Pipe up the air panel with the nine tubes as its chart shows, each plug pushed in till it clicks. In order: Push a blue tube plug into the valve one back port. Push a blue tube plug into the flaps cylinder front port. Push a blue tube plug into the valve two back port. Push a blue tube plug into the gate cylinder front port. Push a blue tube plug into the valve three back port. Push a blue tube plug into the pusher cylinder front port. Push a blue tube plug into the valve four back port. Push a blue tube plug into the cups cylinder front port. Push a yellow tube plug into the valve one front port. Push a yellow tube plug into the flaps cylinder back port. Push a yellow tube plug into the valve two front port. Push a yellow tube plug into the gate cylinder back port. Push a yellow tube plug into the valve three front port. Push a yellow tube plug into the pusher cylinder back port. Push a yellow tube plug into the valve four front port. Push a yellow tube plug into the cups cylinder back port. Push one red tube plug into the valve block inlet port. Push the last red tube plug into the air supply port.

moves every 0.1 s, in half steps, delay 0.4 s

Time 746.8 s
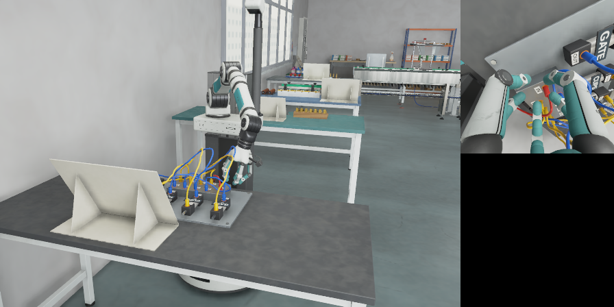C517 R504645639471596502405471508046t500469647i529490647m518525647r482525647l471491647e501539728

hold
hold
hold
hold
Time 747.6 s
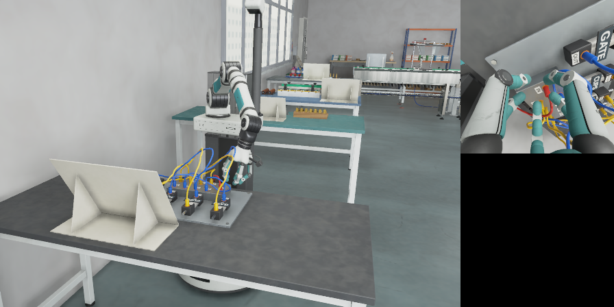C517 R504645640471596502405471508046t500469647i529490647m518525647r482525647l471491647e501539728

R535480555t500504498i496501498m497496498r503496498l505501498
R545480577t500507497i491503496m494492496r506492496l509503496
R545488593t500501500i499500500m500499500r500499500l501500500
R544494607m502502501
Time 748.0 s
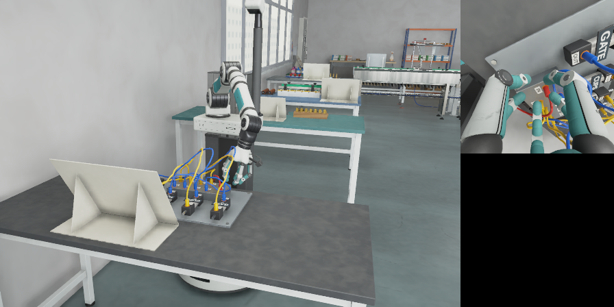C517 R505645640471596502405471508046t500469647i529490647m518525647r482525647l471491647e502537729

R544500616l496499502
R544506623m501502501r499502501
R545510626
R540524623501500503500
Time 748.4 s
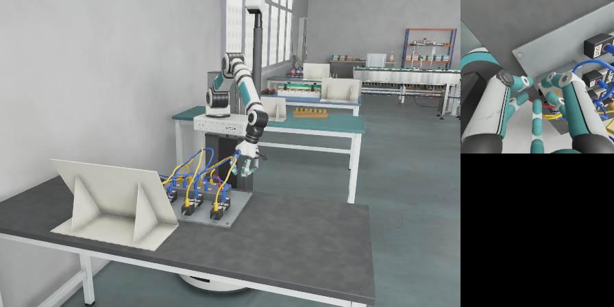C517 R513642655471596501405471508033t500474645i523492644m514519644r486520645l477492645e505527737

R529546614501500505500
R506580585503496511500
R483608553502494517500
R468622530501494519500
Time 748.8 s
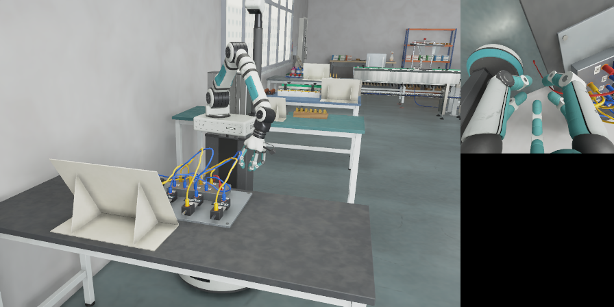C517 R525644685471596501405471508040t500472646i526491646m517523647r484523647l473491646e510514752

R464624518501494519500
R460626514501494519500
R461626512501494519500
R461624512501494519500
